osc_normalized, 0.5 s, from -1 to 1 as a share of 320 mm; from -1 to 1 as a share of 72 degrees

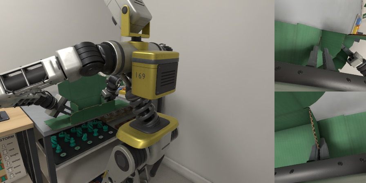R 399 -102 822, 44 0 -90, 0 -100 0, 2. L 409 147 836, 17 -75 -64, 0 -65 76, 14. Base. Camera -428 494 1217, 65 -71 -29, -73 -68 3

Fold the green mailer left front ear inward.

[0.000, 0.000, 0.000, 0.000, 0.000, 0.000, 1.00, -0.323, 0.176, 0.003, 0.124, 0.086, -0.089, 0.74, 0.000, 0.000, 0.000]
